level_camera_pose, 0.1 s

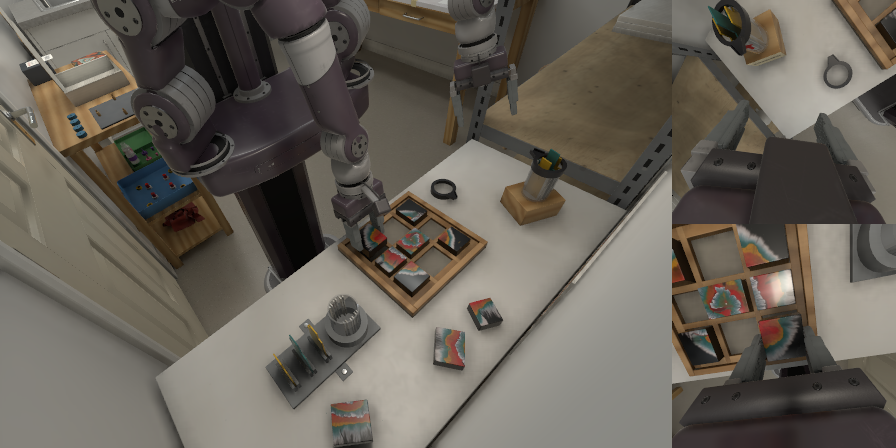R 0 555 421, 12 98 -15, -76 -1 -65, 52. L 277 434 638, 26 94 -23, -93 31 20, 94. Base. Camera 611, -9 77 63, 99 12 0
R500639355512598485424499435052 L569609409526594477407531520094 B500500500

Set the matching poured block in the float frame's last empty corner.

R500639355512598485424500435043
